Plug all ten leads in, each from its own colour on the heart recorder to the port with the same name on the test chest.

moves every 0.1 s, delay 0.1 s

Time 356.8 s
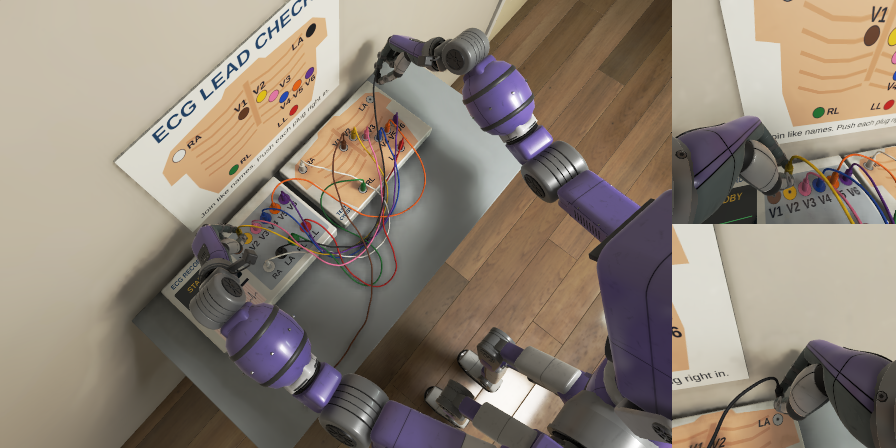C574 R522729407449584481463499593001t514535624i516558625m507545563r490543556e603710338 L446729314533584544580500440001t513465624i517444626m507455563r490457556e504707231

R496525502499501502500 L500519504
R496526502499501502500 L499519504501500499500
R497521501 L499516504501500499500
R498514501499500501500 L499511502501500499500
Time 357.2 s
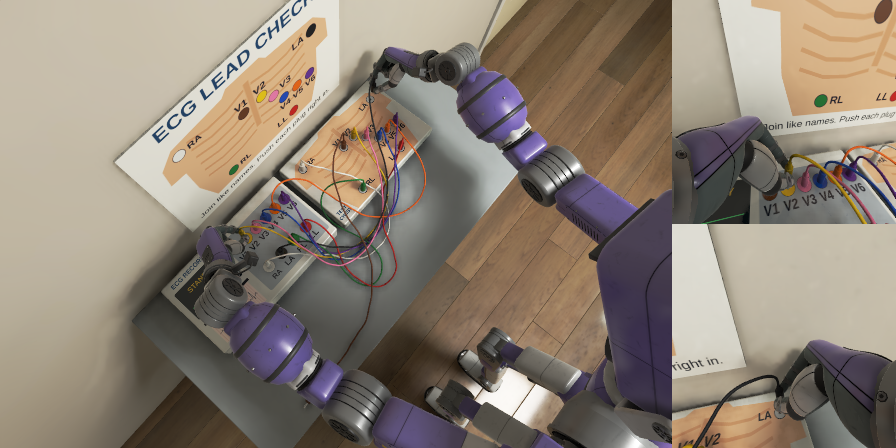C574 R520740407447582480464499593001t514535624i516558625m507545563r490543556e602711337 L445737315534582545580500440001t513465624i517444626m507455563r490457556e505708232

R499507501 L500506501
R500502500
hold
hold
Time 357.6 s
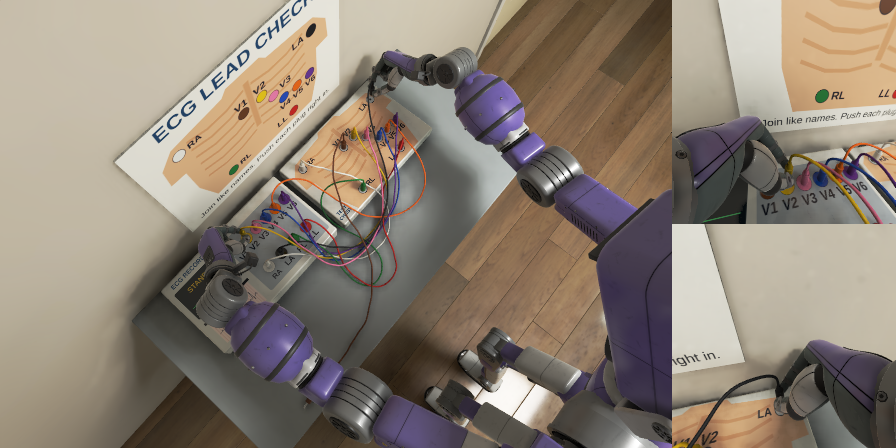C574 R520743408446582479464500593001t514535624i516558625m507545563r490543556e601711336 L445739316535582546580500439001t513465624i517444626m507455563r490457556e506708233

hold
hold
hold
R499499500
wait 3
R500502500499501500500 L500502500500500499500
